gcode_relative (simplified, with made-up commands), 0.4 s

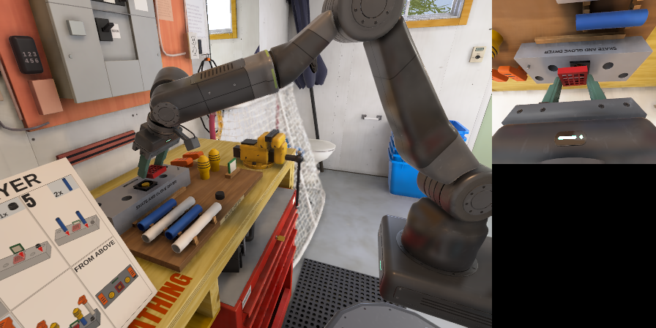R 713 198 118, 49 -4 -87, -1 100 -5, 48. Base. Camera 244 637 376, 39 -83 -39, -91 -41 -3

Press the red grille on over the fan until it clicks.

G91 G1 X13.6 Y9.2 Z-14.5 A0.0 B0.0 C0.0 S38.3
